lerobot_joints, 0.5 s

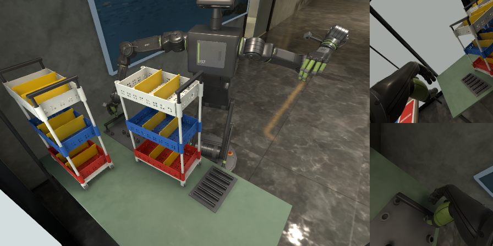R joints 63 75 -123 74 55 -52 139, 260 -661 105, 0 0 -100, -30 -95 0, 37, tips 15 21 125, 24 72 125, 6 73 126, -10 40 66, -21 39 59. L joints 134 119 -85 116 115 -83 -20, 283 450 586, 35 -17 -92, -83 41 -39, 16, tips 15 -31 124, 23 -63 125, 7 -62 125, -10 -40 66, -21 -39 60. Torso joints 469. Base. Camera 1181 254 1002, -71 -28 -64, -34 94 -2
{"right_j1.pos": 63.1, "right_j2.pos": 75.1, "right_j3.pos": -122.6, "right_j4.pos": 74.2, "right_j5.pos": 55.1, "right_j6.pos": -52.3, "right_j7.pos": 138.6, "right_grip.pos": 38, "right_thumb_x.pos": 15.2, "right_thumb_y.pos": 20.9, "right_thumb_z.pos": 124.8, "right_index_x.pos": 23.9, "right_index_y.pos": 72.2, "right_index_z.pos": 124.8, "right_middle_x.pos": 6.0, "right_middle_y.pos": 72.8, "right_middle_z.pos": 125.7, "right_ring_x.pos": -9.8, "right_ring_y.pos": 40.2, "right_ring_z.pos": 65.7, "right_little_x.pos": -21.1, "right_little_y.pos": 39.2, "right_little_z.pos": 59.4, "left_j1.pos": 134.0, "left_j2.pos": 118.8, "left_j3.pos": -85.5, "left_j4.pos": 116.1, "left_j5.pos": 115.2, "left_j6.pos": -82.6, "left_j7.pos": -19.9, "left_grip.pos": 17, "left_thumb_x.pos": 15.0, "left_thumb_y.pos": -31.4, "left_thumb_z.pos": 124.1, "left_index_x.pos": 23.2, "left_index_y.pos": -62.8, "left_index_z.pos": 124.9, "left_middle_x.pos": 6.7, "left_middle_y.pos": -62.0, "left_middle_z.pos": 125.0, "left_ring_x.pos": -9.5, "left_ring_y.pos": -40.3, "left_ring_z.pos": 66.1, "left_little_x.pos": -21.4, "left_little_y.pos": -38.9, "left_little_z.pos": 59.6, "t1.pos": 468.5, "forward.pos": 0.0, "left.pos": 0.0, "turn_left.pos": 0.0}

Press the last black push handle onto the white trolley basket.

{"right_j1.pos": 58.1, "right_j2.pos": 70.1, "right_j3.pos": -122.6, "right_j4.pos": 68.2, "right_j5.pos": 56.5, "right_j6.pos": -48.8, "right_j7.pos": 141.4, "right_grip.pos": 38, "right_thumb_x.pos": 15.2, "right_thumb_y.pos": 21.0, "right_thumb_z.pos": 124.8, "right_index_x.pos": 23.9, "right_index_y.pos": 72.1, "right_index_z.pos": 124.8, "right_middle_x.pos": 5.9, "right_middle_y.pos": 72.8, "right_middle_z.pos": 125.7, "right_ring_x.pos": -9.9, "right_ring_y.pos": 40.2, "right_ring_z.pos": 65.9, "right_little_x.pos": -21.2, "right_little_y.pos": 39.0, "right_little_z.pos": 59.3, "left_j1.pos": 134.0, "left_j2.pos": 118.8, "left_j3.pos": -85.5, "left_j4.pos": 116.1, "left_j5.pos": 115.2, "left_j6.pos": -82.6, "left_j7.pos": -19.9, "left_grip.pos": 17, "left_thumb_x.pos": 15.2, "left_thumb_y.pos": -31.5, "left_thumb_z.pos": 124.2, "left_index_x.pos": 23.4, "left_index_y.pos": -63.6, "left_index_z.pos": 125.2, "left_middle_x.pos": 6.7, "left_middle_y.pos": -62.2, "left_middle_z.pos": 125.0, "left_ring_x.pos": -9.5, "left_ring_y.pos": -40.3, "left_ring_z.pos": 66.2, "left_little_x.pos": -20.9, "left_little_y.pos": -39.1, "left_little_z.pos": 59.1, "t1.pos": 468.5, "forward.pos": 0.1, "left.pos": 0.0, "turn_left.pos": 0.0}
